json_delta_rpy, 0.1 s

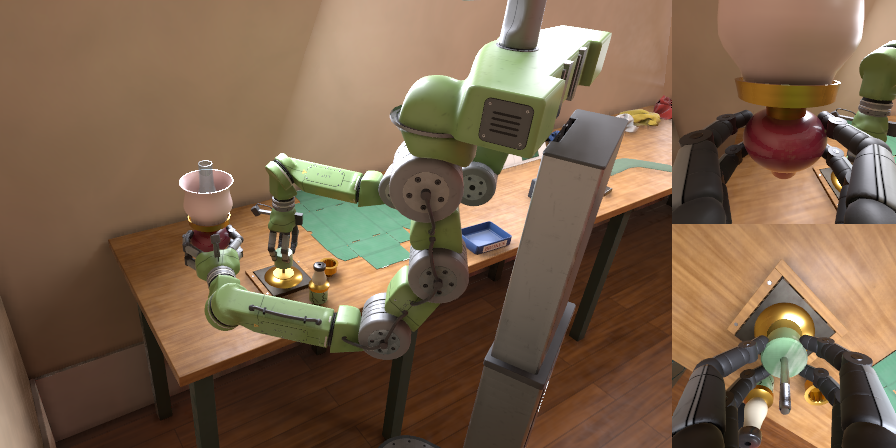R 568 -77 96, 0 0 -100, 32 -95 0, 32, tips 19 -23 145, 18 24 145, -18 23 145, -18 -23 145. L 594 173 263, 78 -63 0, -63 -78 0, 71, tips 19 45 147, 18 -43 146, -18 -41 147, -18 43 147. Base. Camera -195 954 972, 43 -74 -52, -85 -53 5

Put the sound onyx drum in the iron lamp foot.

{"right": {"position": {"x": 0.4, "y": 0.6, "z": -7.3}, "grip": 0.14, "middle": {"middle_x": 0.0, "middle_y": 0.0, "middle_z": -1.0}}, "left": {"grip": 0.45}}
